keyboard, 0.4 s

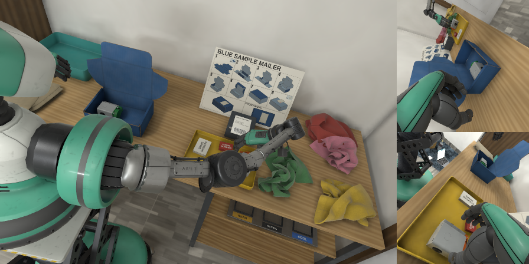R 301 767 580, 0 100 0, -94 0 34, 72, tips 15 3 124, 21 91 126, 4 91 125, -12 92 121, -27 92 108. L -467 664 813, 13 88 46, -97 0 26, 31, tips 15 -24 124, 21 -70 125, 4 -70 125, -13 -70 122, -27 -72 109. Base. Camera 854, 10 75 66, 99 -14 0

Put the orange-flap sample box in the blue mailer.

R> a4 f52 s2 e1
